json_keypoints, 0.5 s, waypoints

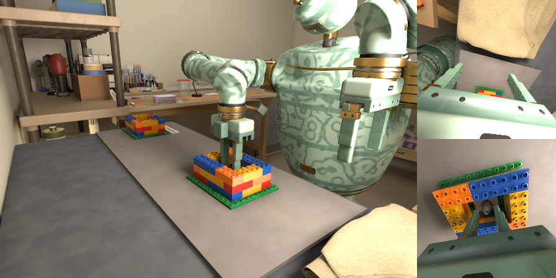R 489 -6 69, 0 0 -100, -4 100 0, 33. L 413 262 175, 0 -1 -100, 100 4 0, 100. Base. Camera 867 460 323, -53 -79 -30, -83 55 0
{"right": {"points": [489.8, -6.5, 189.1, 490.5, -32.4, 68.9, 488.2, 20.5, 69.2]}, "left": {"points": [412.9, 262.6, 295.0, 473.2, 264.2, 175.2, 353.3, 259.4, 174.8]}, "base": [0.0, 0.0, 0.000]}

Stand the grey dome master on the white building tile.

{"right": {"points": [486.6, -50.2, 267.9, 487.3, -98.4, 147.7, 483.1, -1.2, 148.1]}, "left": {"points": [409.8, 291.9, 313.0, 470.0, 293.9, 193.1, 350.0, 289.0, 192.9]}}
